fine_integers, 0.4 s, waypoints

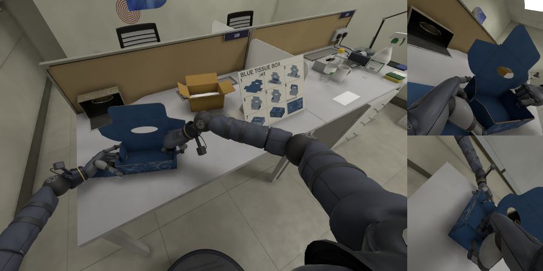R 550 22 42, 16 13 -98, 5 99 14, 4, tips 18 32 107, 19 57 106, 6 46 60, -10 43 58, -22 41 52. L 567 228 37, -5 -96 -29, -100 6 -2, 91, tips 14 21 119, 24 -126 114, 6 -43 74, -9 -40 66, -20 -39 59. Base. Head -12 48. Camera 122 -18 607, 66 -14 -74, -21 -98 0
55019,2152,4238,908,29739,1962,397,1816,3234,10702,1874,5701,10595,609,4561,6035,-968,4270,5754,-2152,4099,5234,56718,22813,3689,13652,-14698,10403,9073,1430,2110,11914,2408,-12579,11382,616,-4349,7406,-934,-3969,6622,-1998,-3909,5876,0,0,0,-2148,8369

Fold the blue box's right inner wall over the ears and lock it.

55006,2172,4187,1109,29966,-281,992,1716,2934,10702,1774,6401,10796,612,4331,7260,-962,4076,6516,-2089,3939,5955,56687,22605,2826,13601,-14502,10249,8769,1474,1970,11982,2363,-12333,11525,618,-4353,7345,-946,-3978,6618,-2122,-3940,5885,0,0,3,-2173,8368
